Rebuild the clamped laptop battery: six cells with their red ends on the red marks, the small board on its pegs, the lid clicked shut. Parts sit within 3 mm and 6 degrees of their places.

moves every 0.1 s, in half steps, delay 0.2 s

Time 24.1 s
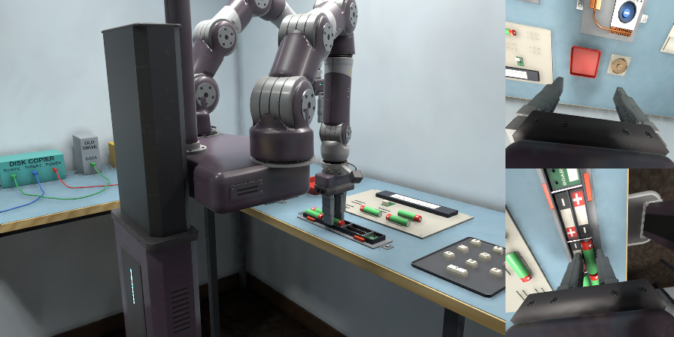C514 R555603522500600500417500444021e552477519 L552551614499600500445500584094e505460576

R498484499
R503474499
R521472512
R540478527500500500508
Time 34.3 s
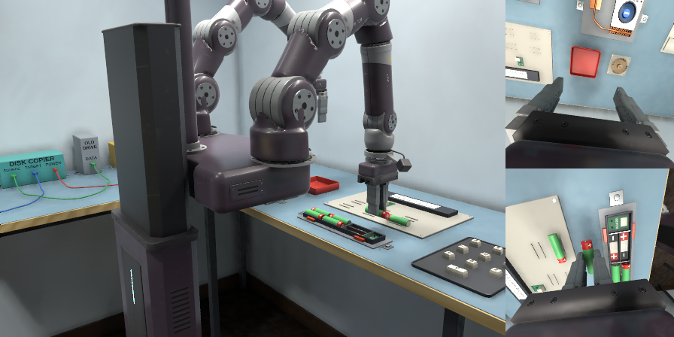C514 R579596515501600500417501444017e565472504 L552551614499600500445500584094e505460576

R448510471e501504514 Le502504501
R470508483e503506511
R488504493e502504501
hold
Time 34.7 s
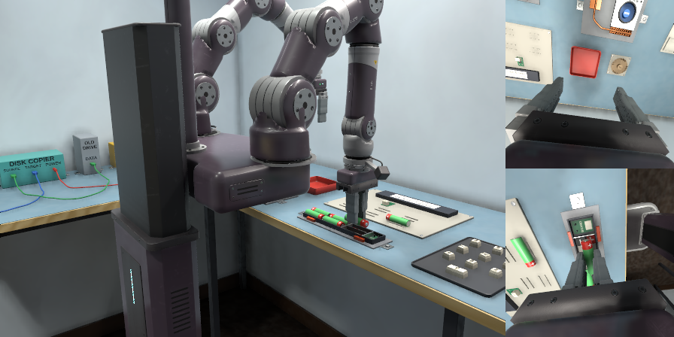C514 R565598508500600500417500444017e562471506 L552551614499600500445500584094e505460576

hold
hold
R498508499
R498516499
R498518499502500501500
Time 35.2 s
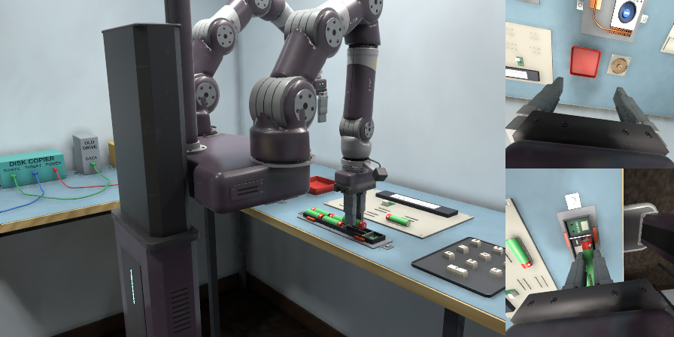C514 R565598508500600500417500444017e562472506 L552551614499600500445500584094e505461576

R498516499
R499512497
R499508497
hold
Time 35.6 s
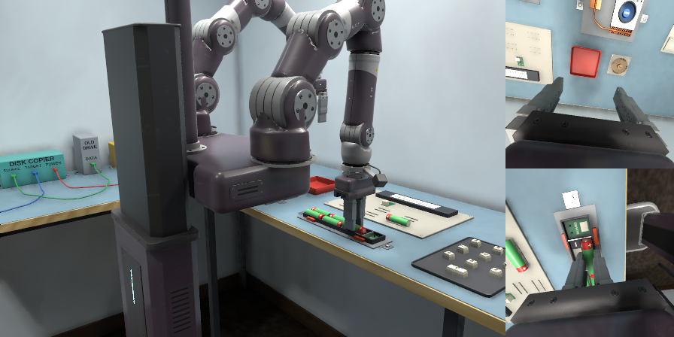C514 R565602508500600500417500444017e564476508 L552551614499600500445500584094e505461576

R498504499
hold
hold
R498500499
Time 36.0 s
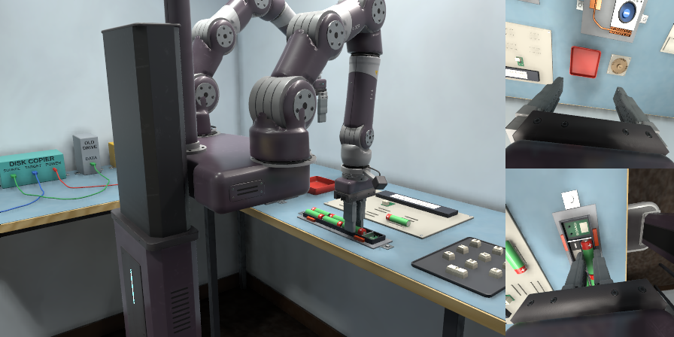C514 R565603508500600500417500444017e564476508 L552551614499600500445500584094e505461576

R498498499500500500510
R498498499500500500504
R498496499
R499484497
R503472499
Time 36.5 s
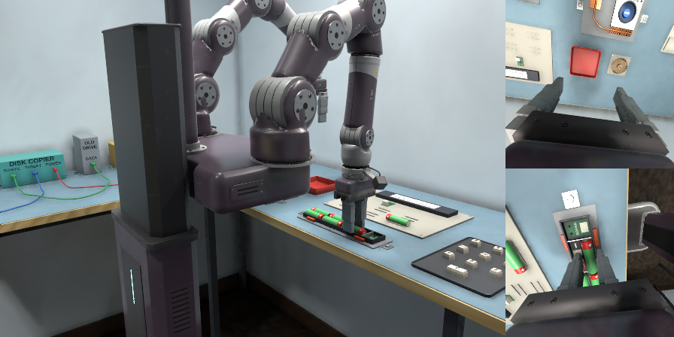C514 R565603508500600500417500444022e564476508 L552551614499600500445500584094e505461576

R522472510
R543478522500500500508
R556488527e522494501 Le500502500
R562494528
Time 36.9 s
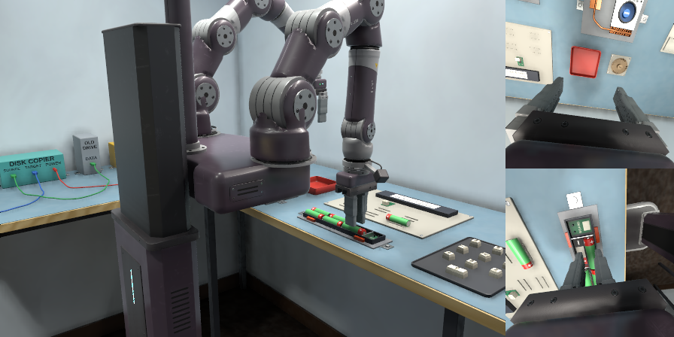C514 R565599508500600500417500444021e563472506 L552551614499600500445500584094e505461576

R569498532
R573498534
R571500533
R567502533
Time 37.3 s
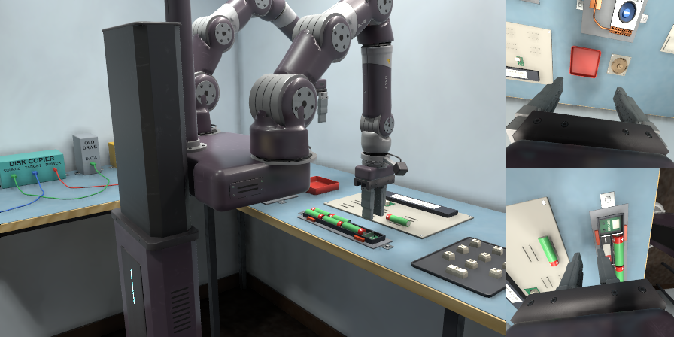C514 R578597514499600500417499444029e567472505 L552551614499600500445500584094e505461576

R554504526499502497500
R537506516
R520504509501500498500
R507500504
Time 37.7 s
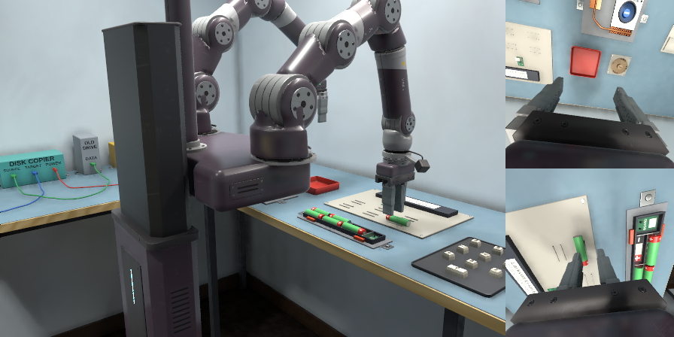C514 R594597522499600500417499444029e572477506 L552551614499600500445500584094e505461576

hold
hold
R498502499
R498514499
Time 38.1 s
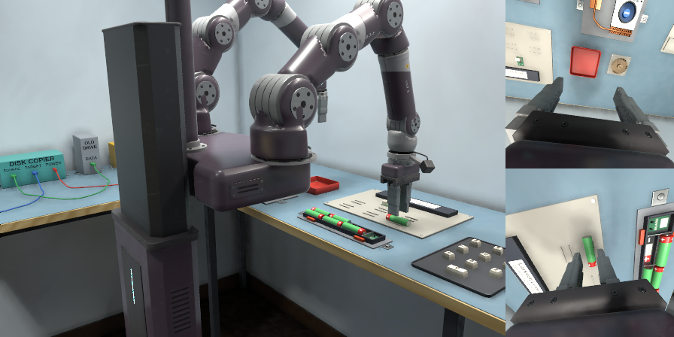C514 R597598523500600500417500444029e573479506 L552551614499600500445500584094e505461576

R498526499
R498524499
R498514499
R497506498
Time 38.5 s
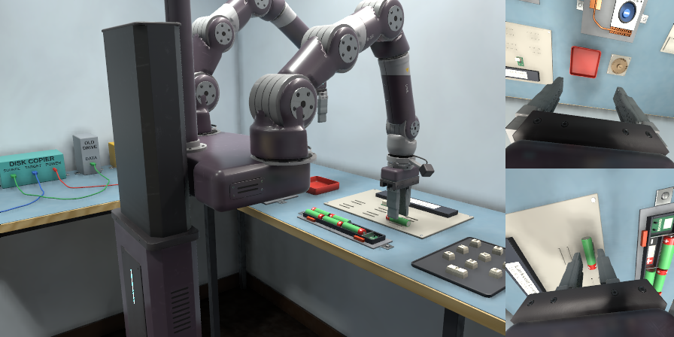C514 R597600523500600500417500444029e574481507 L552551614499600500445500584094e505461576

hold
hold
R501498498500500500485
hold
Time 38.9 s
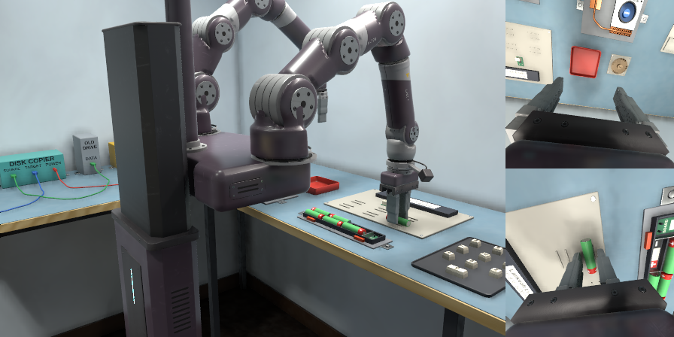C514 R597604523500600500417500444029e574483507 L552551614499600500445500584094e505461576

R498498499
hold
R498496499
R495482497500500500495
R486468492499500502500
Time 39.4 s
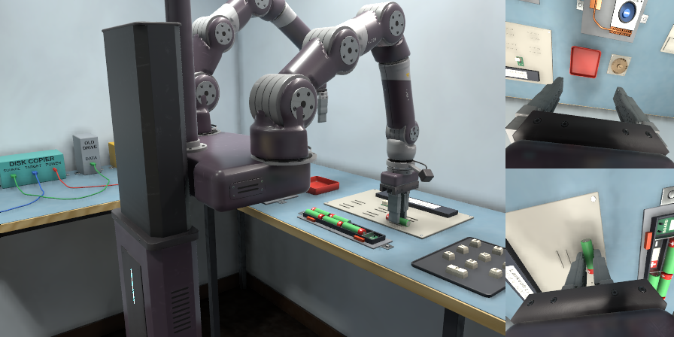C514 R597604523500600500417500444017e574483507 L552551614499600500445500584094e505461576

R464462482496500507500
R441464474491498511500
R427476466488498516500
R420490462487500520500
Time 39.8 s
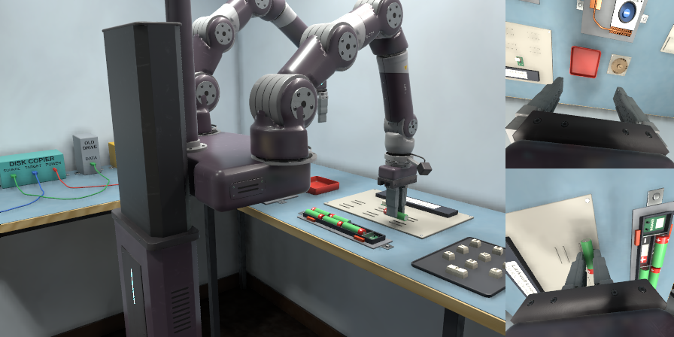C514 R595599522499600500417499444017e572478506 L552551614499600500445500584094e505461576

R422502463487500520500
R427510466488500516500
R446512474492500514500
R466510483494500510500
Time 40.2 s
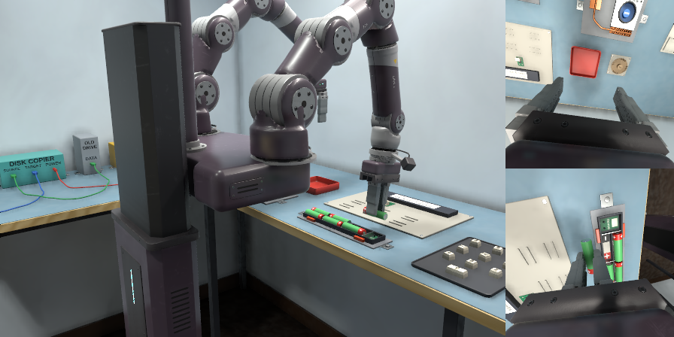C514 R577596515486598490419483444017e568474507 L552551614499600500445500584094e505461576

R483506490
hold
hold
hold
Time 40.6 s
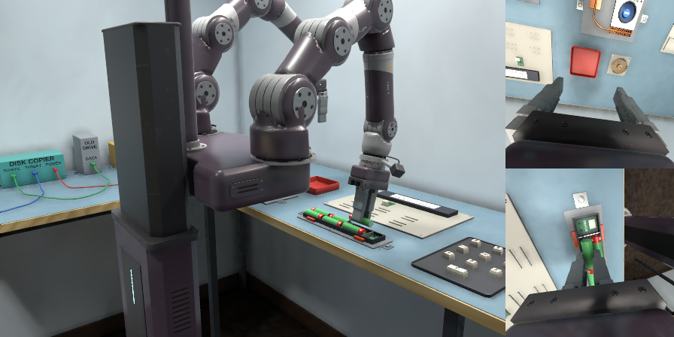C514 R569598511478597486420474445017e568476508 L552551614499600500445500584094e505461576

R500508500
R497518501
R497518501
R498514499500500500510
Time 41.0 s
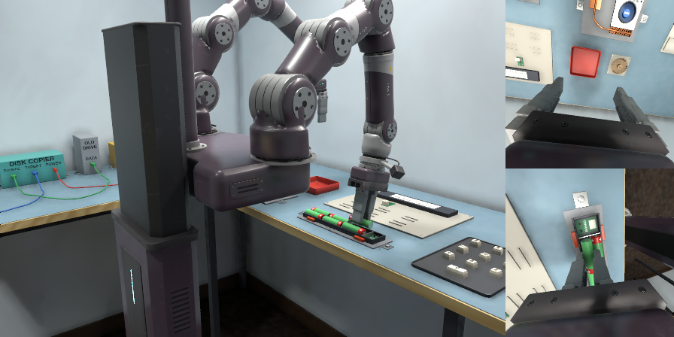C514 R569599511478597486420474445017e568477508 L552551614499600500445500584094e505461576

R499508497500500500504
hold
hold
R499500497502500497500
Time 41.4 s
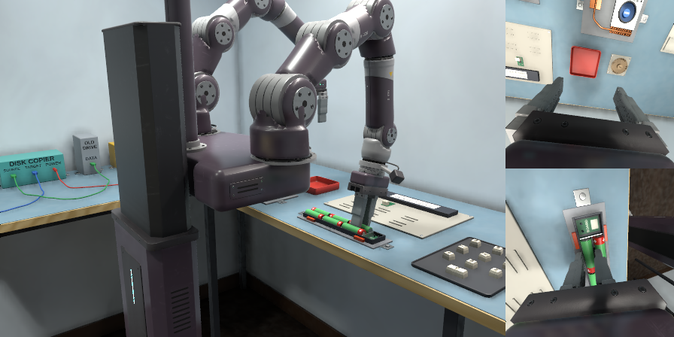C514 R569602511478596485420474446021e569479510 L552551614499600500445500584094e505461576

R499488497508500486500
R498478499515500477500
R494478494520500472500
R486486488520500472500
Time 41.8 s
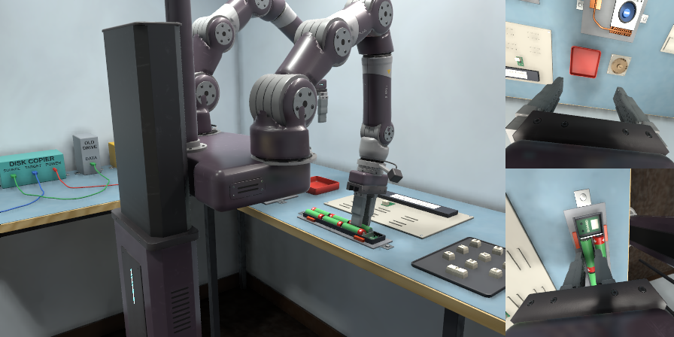C514 R569601511482598488419478445021e568478509 L552551614499600500445500584094e505461576

R485500489513500482500
R489512496
R497518498
R499518497
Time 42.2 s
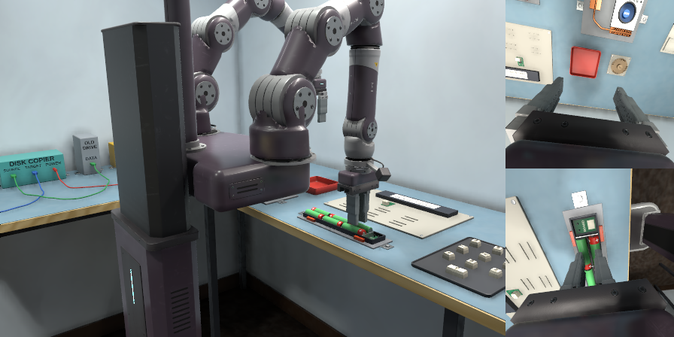C514 R567599509501600500417501444021e563473507 L552551614499600500445500584094e505461576

R499512497
hold
hold
hold
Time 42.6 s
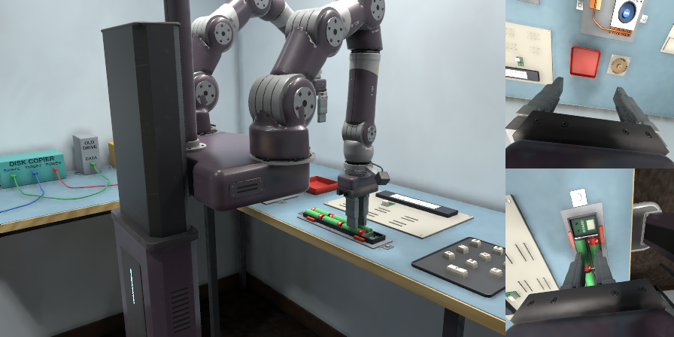C514 R567601510500600500417501444021e564475507 L552551614500600500445500584094e505461576

R499496497
R502482501
R514478524
R528482548500500500503
R540490568e489506512
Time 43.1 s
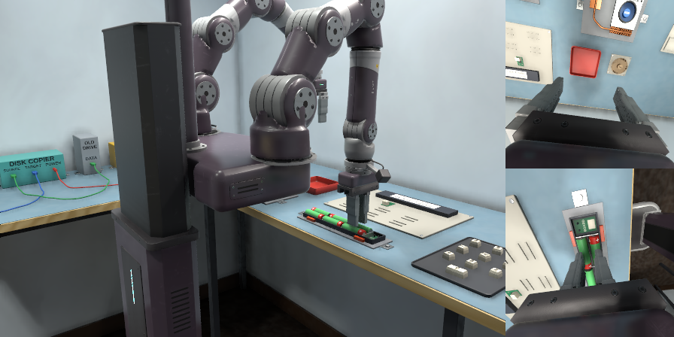C514 R568599510500600500417500444021e563473507 L553551614499600500445500584094e505461576

R546494578e492516518
R549494585e500522525
R548496582e507526529
R548498582e509532528
